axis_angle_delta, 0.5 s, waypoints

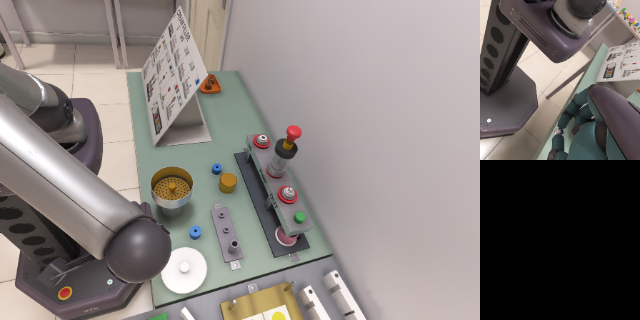R 208 -330 921, 0 0 -100, -17 99 0, 3, tips 17 33 107, 18 57 108, 7 45 65, -10 42 58, -22 41 52. Base. Camera 258 -582 1476, 34 56 -75, 93 -31 19

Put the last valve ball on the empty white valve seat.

position: 13.5 9.8 9.5; rotation: -0.01 0.00 -1.00 35.1; gripper: 0.0; thumb: 0.0 0.3 -0.1; index: 0.1 -0.6 -0.3; middle: 0.0 0.0 0.0; ring: 0.0 0.0 0.0; little: 0.0 0.0 0.0
base: 0.0 0.0 0.0
